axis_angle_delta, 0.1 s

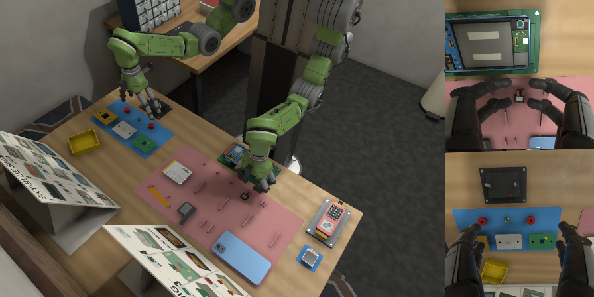R 426 -285 106, 0 0 -100, 0 100 0, 126, tips 18 -74 147, 18 74 147, -18 74 147, -18 -74 147. L 405 207 37, -1 0 -100, 6 100 0, 24, tips 19 21 130, 18 -20 131, -18 -20 130, -18 20 130. Base. Camera 894 444 889, -50 -37 -79, -61 79 1

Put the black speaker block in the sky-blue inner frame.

right position: 0.0 0.0 0.0; index: 0.0 0.0 0.0; middle: 0.0 0.0 0.0
left position: 2.3 -0.1 -1.3; rotation: -0.23 -0.66 -0.72 0.7; gripper: 2.4; index: 0.0 0.0 -0.1; middle: 0.0 0.0 0.0; ring: 0.0 0.0 0.0
base: 0.0 0.0 0.0
